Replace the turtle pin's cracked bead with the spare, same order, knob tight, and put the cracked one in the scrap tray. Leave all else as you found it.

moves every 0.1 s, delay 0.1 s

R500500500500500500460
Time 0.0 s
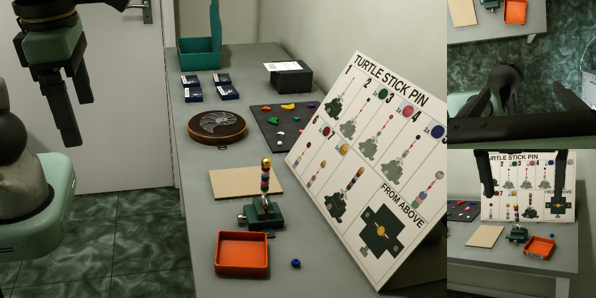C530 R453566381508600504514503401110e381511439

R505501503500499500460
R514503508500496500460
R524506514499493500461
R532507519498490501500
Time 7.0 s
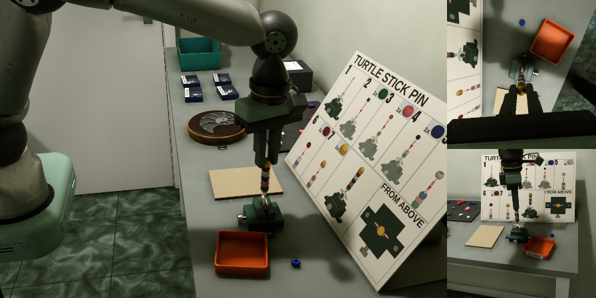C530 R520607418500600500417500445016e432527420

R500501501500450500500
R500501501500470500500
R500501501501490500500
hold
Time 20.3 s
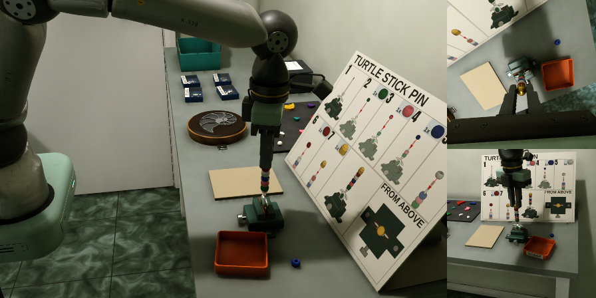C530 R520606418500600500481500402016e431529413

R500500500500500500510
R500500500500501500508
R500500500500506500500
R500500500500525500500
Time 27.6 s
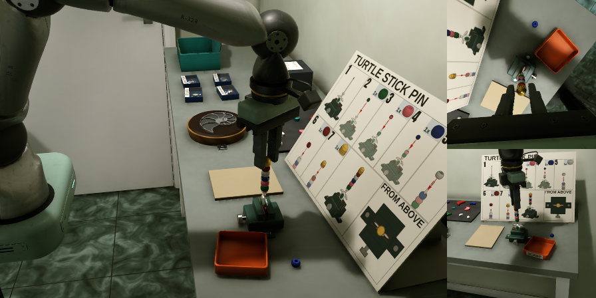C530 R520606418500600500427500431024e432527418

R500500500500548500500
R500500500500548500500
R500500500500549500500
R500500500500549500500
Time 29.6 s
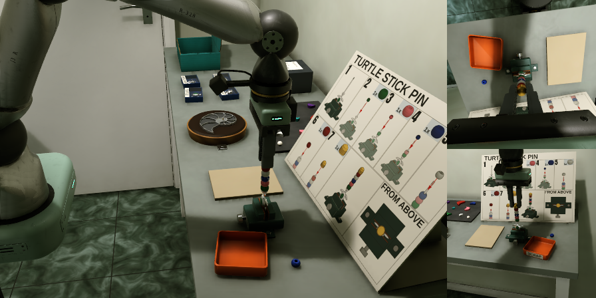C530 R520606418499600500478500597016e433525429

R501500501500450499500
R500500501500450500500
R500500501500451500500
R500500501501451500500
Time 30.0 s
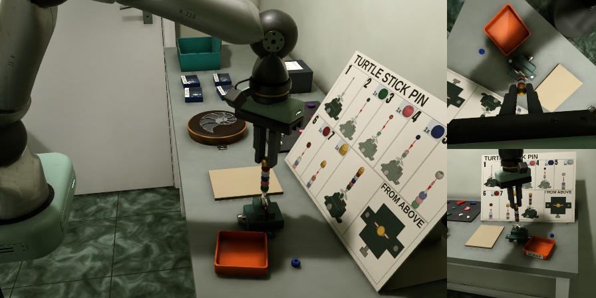C530 R520606418500600500416500554016e432525426

R500499501501451500500
R500499501500451500500
R500499501500451500500
R500499501500451500500e499503486
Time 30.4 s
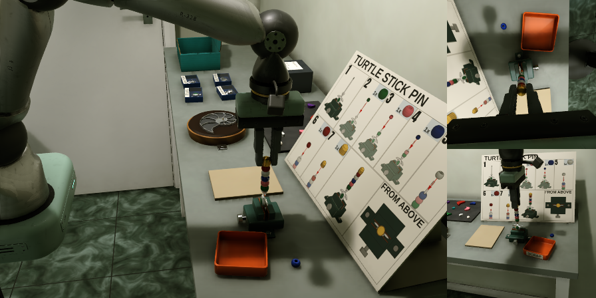C530 R520606418500600500402500482016e432526422

R500499500500451500500
R500499500501452500500
R500499501501452500500
R499499500500455500500
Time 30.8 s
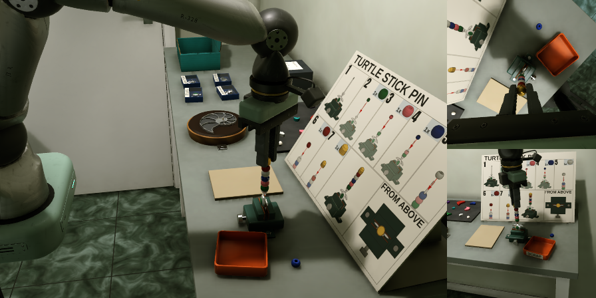C530 R520606418500600500441500419016e431528416

R499498500500472500500
R500497500500491500500
hold
hold
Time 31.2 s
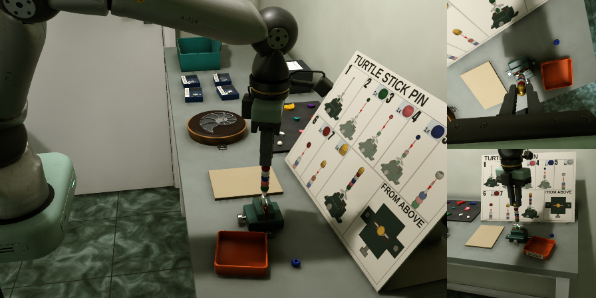C530 R520605418500600500481500402016e431528413

hold
R500494500
R500488502500503500500
R502488511500516500500
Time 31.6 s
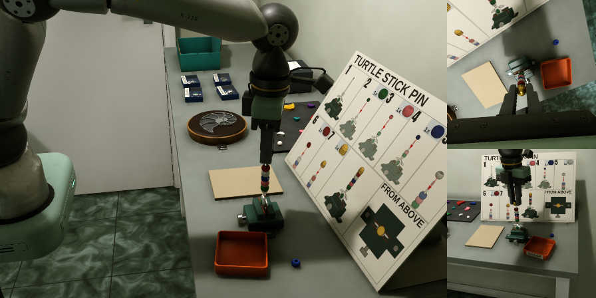C530 R520603418500600500480500402016e431528414

R506492520500532500500
R507499524500540500500
R506506523500542500500
R505510521500543500500
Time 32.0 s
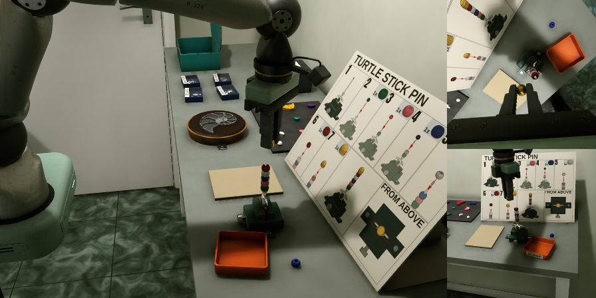C530 R522601427500600500436500423016e433527419

R505512519500543500500
R505513516500543500500
R505514515500543500500
R504514514500543500500
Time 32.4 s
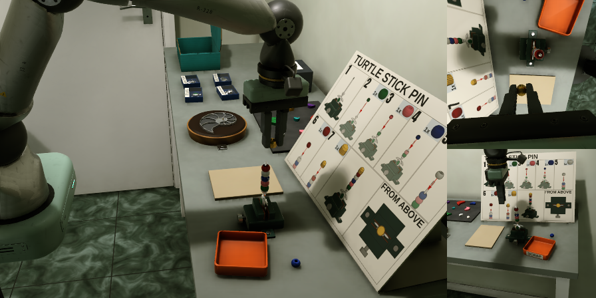C530 R524607435500600500402500479016e436528426

R503515513500543500500
R503516511500543500500
R503517510500543500500
R502519509500543500500
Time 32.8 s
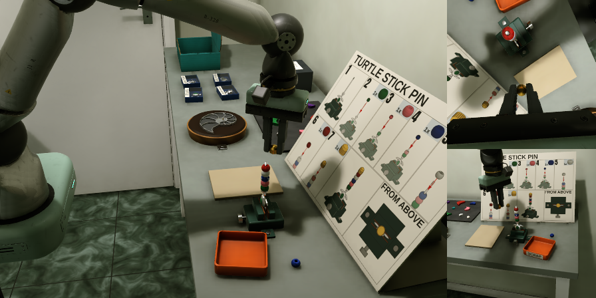C530 R526614441500600500410500544016e439529431

R502520509500543500500
R502522507500544500500
R502524506500543500500
R501526504500540500500
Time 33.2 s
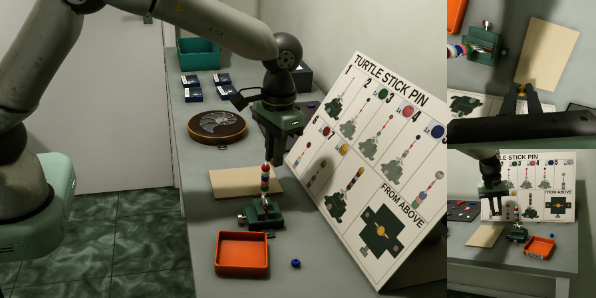C530 R527623444500600500458500591016e443531437

R501528503500536500500
R500527501500522500500
R500523500
R500514500
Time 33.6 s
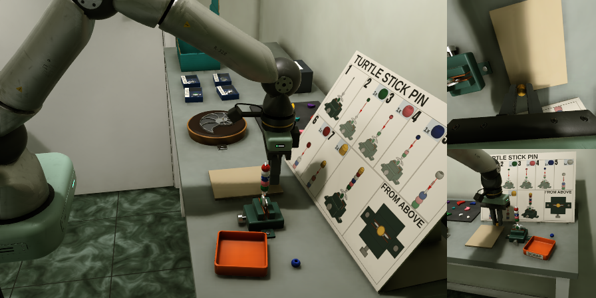C530 R527635445500600500499500600016e447534441

R500506500
hold
hold
R500501500500500500512
hold
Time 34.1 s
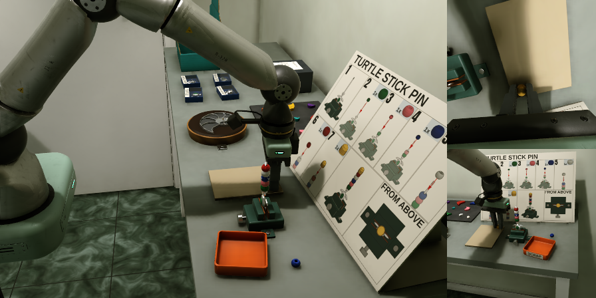C530 R527638445500600500499500600016e448535441

hold
hold
R500497500
R500493500
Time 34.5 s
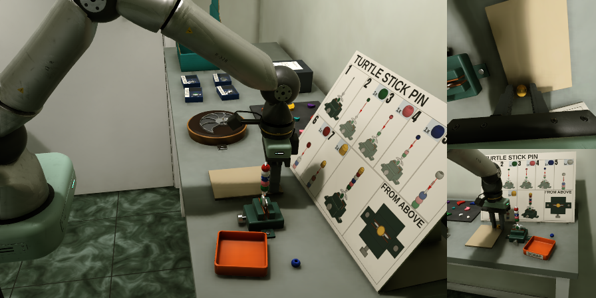C530 R527638445500600500499500600028e448535441

R500489501
R500487501
R500480499500501498500
R499469498499502496500
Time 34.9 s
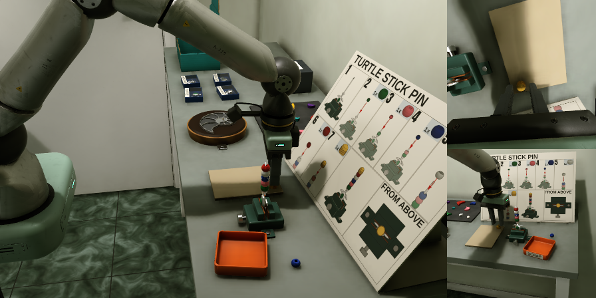C530 R527633445500600500499500600028e447534441

R498459494498504493500
R498453489498505489500
R496452481499506487500
R494455474499507486500
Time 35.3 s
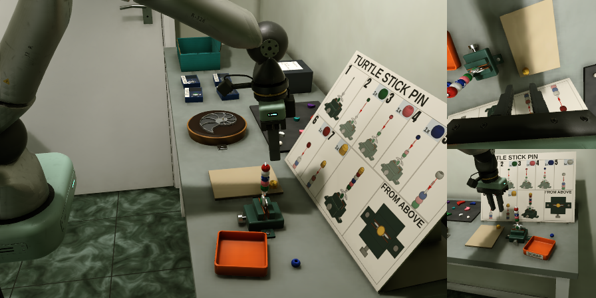C530 R526614441514599497505502600028e436525441

R493463467499506486500
R491472459499506487500
R491487459500505489500
R493505468500503492500
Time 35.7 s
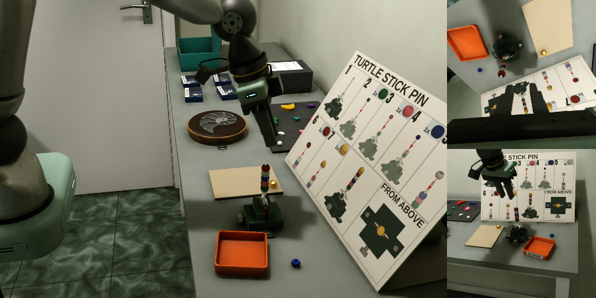C530 R523599425534594494516501599028e419517439

R496516480499502495500
R499518491
R500517498
R500515500
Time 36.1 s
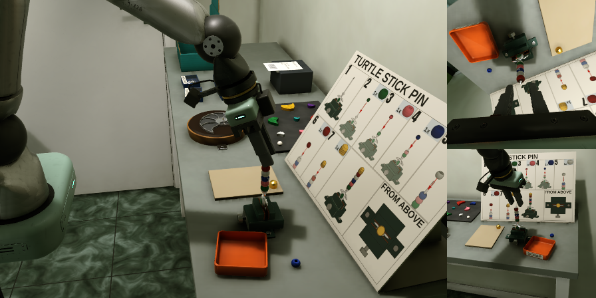C530 R521605418540592493518500598028e416516437

R499511501
R500506501
hold
hold
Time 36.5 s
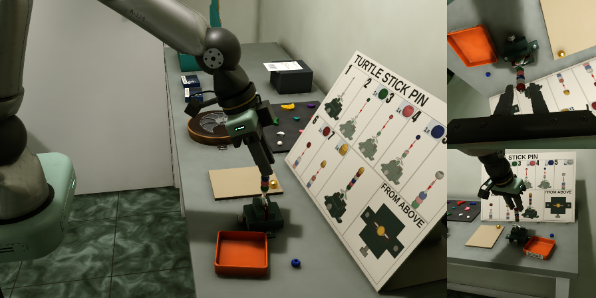C530 R521609418539592493518500598028e418517437

R500500500
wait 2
R500500499
R501500499500500500485
hold
R500500500
hold
